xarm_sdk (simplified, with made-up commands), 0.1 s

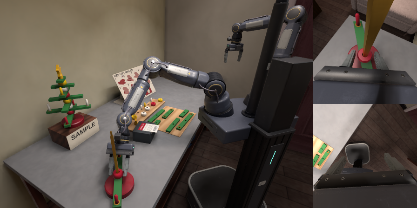R 407 -179 376, 0 0 -100, 0 -100 0, 110. L -135 745 83, -63 25 -73, 37 93 0, 53. Base. Camera -653 719 656, 86 -24 -45, -28 -96 -1
right.set_servo_cartesian([407.1, -179.5, 376.5, 179.9, 0.1, 0.0])
right.set_gripper_position(850)
left.set_servo_cartesian([-134.6, 745.3, 82.8, -179.9, -43.0, 158.0])
left.set_gripper_position(407)
base.move(0.0, 0.0, 0.0)

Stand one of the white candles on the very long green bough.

right.set_servo_cartesian([407.0, -179.4, 376.5, 180.0, 0.1, 0.0])
left.set_servo_cartesian([-128.6, 743.5, 89.9, -180.0, -42.9, 158.0])
base.move(-0.1, 0.1, 0.0)
